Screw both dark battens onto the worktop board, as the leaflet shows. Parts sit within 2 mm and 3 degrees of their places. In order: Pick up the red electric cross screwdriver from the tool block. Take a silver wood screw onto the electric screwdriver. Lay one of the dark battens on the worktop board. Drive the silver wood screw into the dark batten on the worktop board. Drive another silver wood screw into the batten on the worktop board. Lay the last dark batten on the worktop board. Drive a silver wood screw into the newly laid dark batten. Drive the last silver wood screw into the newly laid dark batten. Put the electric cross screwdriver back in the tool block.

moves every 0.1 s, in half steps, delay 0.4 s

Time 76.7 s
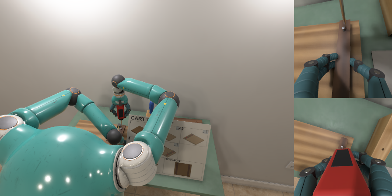C537 R471674449499600503598500521035t500474645i512526646m488526646e534615405 L468707428492580559597519487028t500523645i512480646m488476647e415631431

L500508500
hold
hold
hold
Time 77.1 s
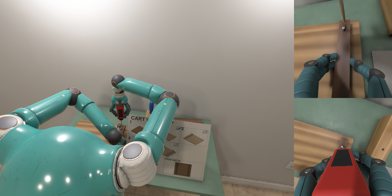C537 R471675449499600503598500521035t500474645i512526646m488526646e534615406 L468708428492580559597519487028t500523645i512480646m488476647e415631431

hold
R502506500
R500498498
R495494497
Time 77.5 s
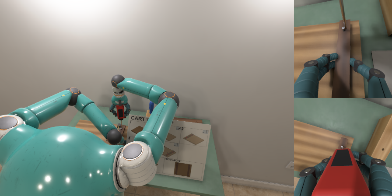C537 R471675449499600503598500521035t500474645i512526646m488526646e534615406 L468707428492580559597519487028t500523645i512480646m488476647e415631431

R491492498
hold
hold
hold
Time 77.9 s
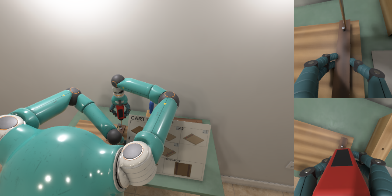C537 R471674448500600503598500521035t500474645i512526646m488526646e534615406 L468707428492580559597519487028t500523645i512480646m488476647e415631431

L500510498
R498504500
R498508500
R500512500
R500512500
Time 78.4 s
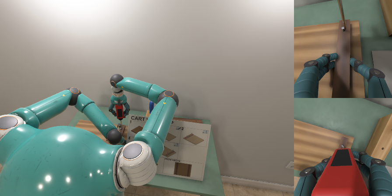C537 R470673448500600503598499521035t500474645i512526646m488526646e533614406 L468707428492580559597519488028t500523645i512480646m488476647e415631431

R500498500
hold
hold
hold
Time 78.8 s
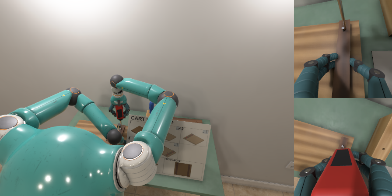C537 R470674448500600503598499521035t500474645i512526646m488526646e533615406 L468708428492580559597519488028t500523645i512480646m488476647e415631431

hold
hold
hold
hold
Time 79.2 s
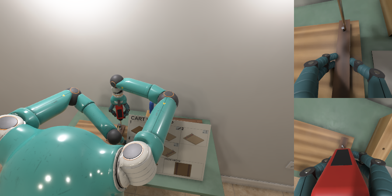C537 R470674448500600503598499521035t500474645i512526646m488526646e533615406 L468708428492580559597519488028t500523645i512480646m488476647e415631431

hold
R500502500
R500508500
R500512500
R500514500
R500514500
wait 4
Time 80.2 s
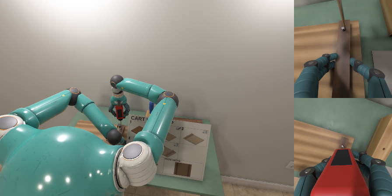C537 R470675448500600503598500521035t500474645i512526646m488526646e533615406 L468708428492580559597519488028t500523645i512480646m488476647e415631431

hold
L502508500
R504512501
R504506501
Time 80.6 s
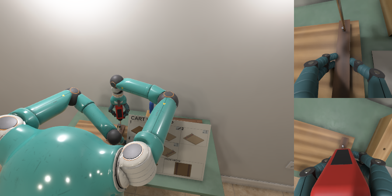C537 R470675448499600503598500521035t500474645i512526646m488526646e533615406 L468708428492580559597519488028t500523645i512480646m488476647e415631431

R504494501
R502480502
R500468502
R500466502
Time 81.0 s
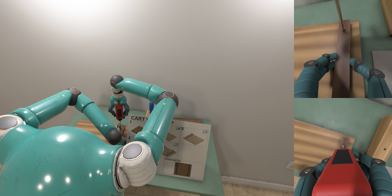C537 R470675448499600503598501521035t500474645i512526646m488526646e533615406 L468708428492580559597519488028t500523645i512480646m488476647e415631431

R500468500
R500466500
R500464500 L500510498
R500472502
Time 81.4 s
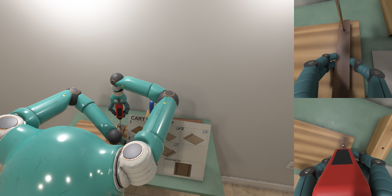C537 R470671448499600503598500521035t500474645i512526646m488526646e533613406 L468708428492580559597519488028t500523645i512480646m488476647e415631431

R500486500
hold
R500500500
hold
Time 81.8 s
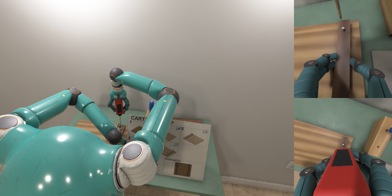C537 R470664448499600503598500521035t500474645i512526646m488526646e533609406 L468708428492580559597519488028t500523645i512480646m488476647e415631431

hold
L498510500
hold
R504496499 L498506500
R518484496 L498490500
R533468491 L492472502
R550450485 L472460504502500502500
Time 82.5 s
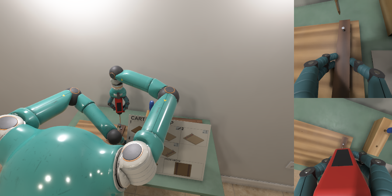C537 R470662448499600503598500521035t500474645i512526646m488526646e533608406 L468708427492580559597519487028t500523645i512480646m488476647e415631431

R563440480 L458470505
R569434479 L464496506i500509498m500514496
R569434477 L480514502500500502500
R567436477 L490512500
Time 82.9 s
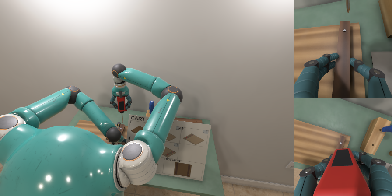C537 R477656446499600503598500521035t500474645i512526646m488526646e539605403 L466703428492580559597519487027t500524646i512485645m488476647e413627432

R559444481
R542458487
R527472492
R512488497
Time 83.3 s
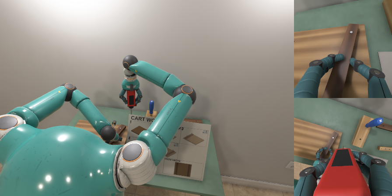C537 R492641441499600503598500521035t500474645i512526646m488526646e550599395 L461703428492580559597520486024t500524646i512494643m488474648e409627433

L496502501
R498500500
hold
L498504500
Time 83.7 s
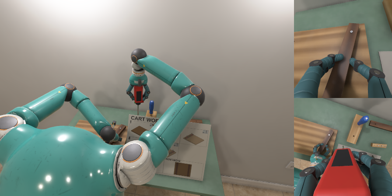C537 R498635439499600503598500521035t500474645i512526646m488526646e554596391 L461703428492580559597520485024t500524646i512493643m488474648e409627433

L504508499
L510512498
L512514497
L513512495
L513510495
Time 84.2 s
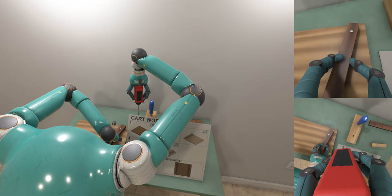C537 R498635439499600503598500521035t500474645i512526646m488526646e554596391 L461703428492580559597520485024t500524645i512493643m488474648e409627433

L512508497t500487496i500502499m500519494
L512508497
L512506497
L512506497
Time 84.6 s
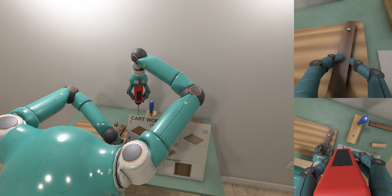C537 R498635439499600503598500521035t500474645i512526646m488526646e554596391 L464706428491580559597520487023t500523645i512493643m488474648e412629432

L510508498
L506506499
L504506499
hold
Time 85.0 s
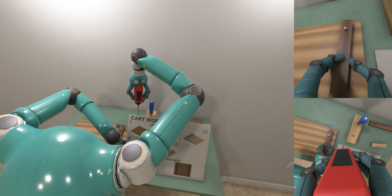C537 R498635439499600503598500521035t500474645i512526646m488526646e554596391 L466707427491580560597521487021t500522645i512494642m488474647e414631431

hold
hold
hold
Lm500520494
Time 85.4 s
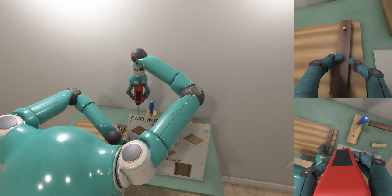C537 R498635439499600503598500521035t500474645i512526646m488526646e554596391 L467707427491580560597520487021t500521645i512494642m488474647e415631431

Lt500494498i500501500m500511497
L500504500t500499500i500501500m500501500
L500502500t500501500i500499500m500499500
L500500500t500503500i500497500m500498500
L500498500t500504500i500496501m500497500
Lt500507500i500486502m500494499
Lt500510500i500479503m500491499
Li500480503m500496499
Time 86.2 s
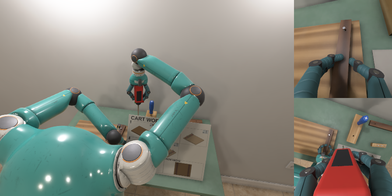C537 R498635439499600503598500521035t500474645i512526646m488526646e554596391 L467707427491580559597520487024t500523645i512493642m488471648e416631431

Li500486502m500500499
Lm500502500
hold
Li500498501
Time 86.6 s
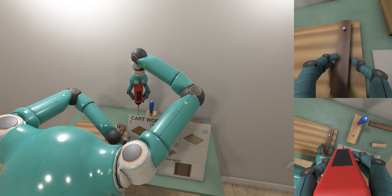C537 R498635439499600503598500521035t500474645i512526646m488526646e554596391 L467707427491580559597520487043t500531645i512478645m488465647e415631431

Lt500501500
L500502500500500498500
L502504500501498494500
L502508500501498494500
L502512498501500496500
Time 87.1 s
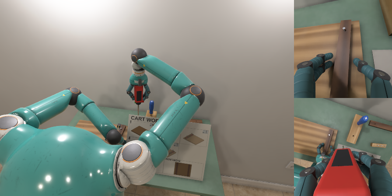C537 R498635439499600503598500521035t500474645i512526646m488526646e554596391 L467707427491580559597520487051t500534645i512467647m488466647e415631431

L500500500500500500500t500502501
Lt500503501
Lt500503501
L500500500
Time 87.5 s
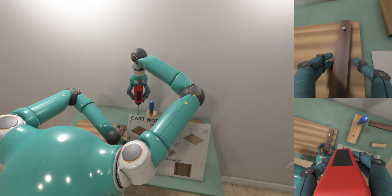C537 R498635439499600503598500521035t500474645i512526646m488526646e554596391 L468707427494580560598517488050t500533645i512467647m488466647e415631431

hold
hold
Lt500496500i500505500m500505500
Lt500495500
Lt500495500i500505500m500505500
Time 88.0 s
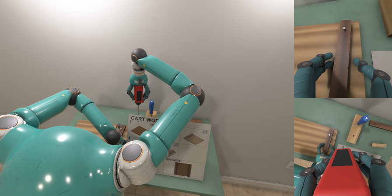C537 R498635439499600503598500521035t500474645i512526646m488526646e554596391 L468707427494580560598517488052t500535646i512467647m488466647e414631431

Lt500495500i500506500m500505500
L500500498t500494500i500506500m500506500
Lt500494500i500506500m500506500
Lt500494500i500506500m500500499
Lt500497500i500506500
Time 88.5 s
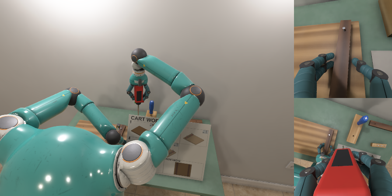C537 R498635439499600503598500521035t500474645i512526646m488526646e554596391 L468707427494580560598517488042t500530646i512471647m488471647e415631431

Lt500500499i500506500
Lt500498499i500501499m500501500
Lt500492498i500505498m500506499
Lt500485496i500508497m500510498
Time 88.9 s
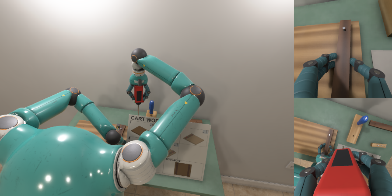C537 R498635439499600503598500521035t500474645i512526646m488526646e554596391 L468707427493580560598517488031t500524646i512479647m488473647e415631431

Lt500483494i500512496m500512497
Li500513495
Li500514495
Lt500485495
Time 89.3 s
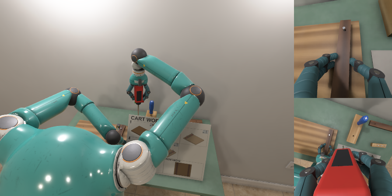C537 R498635439499600503598500521035t500474645i512526646m488526646e554596391 L468707427493580560598517488029t500523645i512480647m488474646e415631431

Lm500512497
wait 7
L502500500
hold
hold
hold
hold
hold
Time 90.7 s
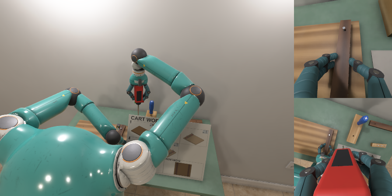C537 R498635439499600503598500521035t500474645i512526646m488526646e554596391 L468707427493580560598517488028t500522645i512479647m488474646e415631431

hold
L500500500500498500500
hold
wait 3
L500500500
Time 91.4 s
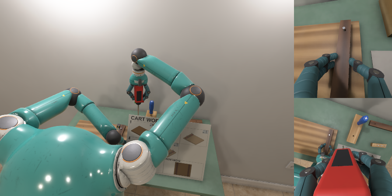C537 R498635439499600503598500521035t500474645i512526646m488526646e554596391 L468707427493580560598517489028t500522645i512479647m488474646e415631431

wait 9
L500500500500498498500
hold
L500500500500500500500
hold
hold
hold
hold
L502500500
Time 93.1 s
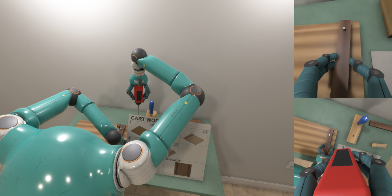C537 R498635439499600503598500521035t500474645i512526646m488526646e554596391 L468707427493580560598517489028t500522645i512479647m488474646e415632431

hold
L500500500500498500500
Lt500486496
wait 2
L500500500
hold
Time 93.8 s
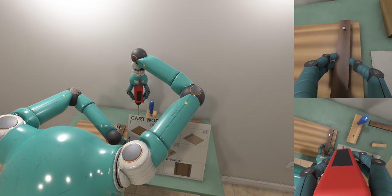C537 R498635439499600503598500521035t500474645i512526646m488526646e554596391 L468707427492580560598517490028t500522645i512479647m488474646e415632431

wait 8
L502500500
L502500500500498500500
hold
hold
hold
hold
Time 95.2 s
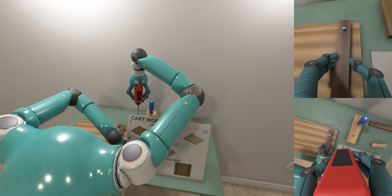C537 R498635439499600503598500521035t500474645i512526646m488526646e554596391 L468707427492580560598517490028t500522646i512479647m488474646e416632430

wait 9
L500500500500498500500
hold
hold
Li500515494
hold
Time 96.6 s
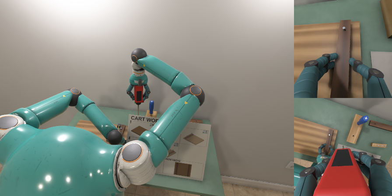C537 R498635439499600503598500521035t500474645i512526646m488526646e554596391 L468707427491580559598517492028t500522646i512479647m488474646e416632430

hold
L502500500
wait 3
L500502498
L498506498
L498508498
L498510498
hold
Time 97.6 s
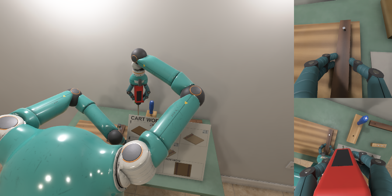C537 R498635439499600503598500521035t500474645i512526646m488526646e554596391 L469707427491580559598517492028t500522646i512480647m488474646e416632430

L498510498
hold
hold
hold
hold
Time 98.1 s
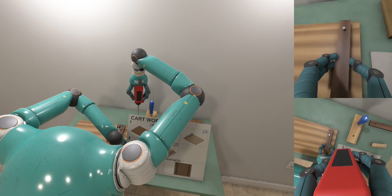C537 R498635439499600503598500521035t500474645i512526646m488526646e554596391 L469707427491580560598517492028t500522646i512479647m488474646e416632430

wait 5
L500498500500500500500
L498496500
L496496501
L496496499500502500500
hold
hold
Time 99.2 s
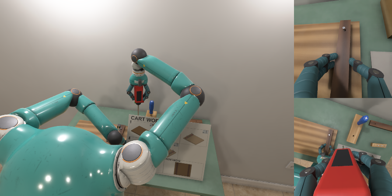C537 R498635439499600503598500521035t500474645i512526646m488526646e554596391 L469707427491580560598517492029t500522646i512479647m488474646e416632430

hold
L500502500
L500506500
L500510500
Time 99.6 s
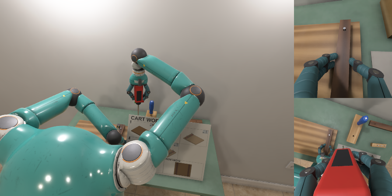C537 R498635439499600503598500521035t500474645i512526646m488526646e554596391 L468707427492580560598517491029t500522646i512479647m488474646e416632430

L500512498
L500512498
L500512498498500500500
hold
hold
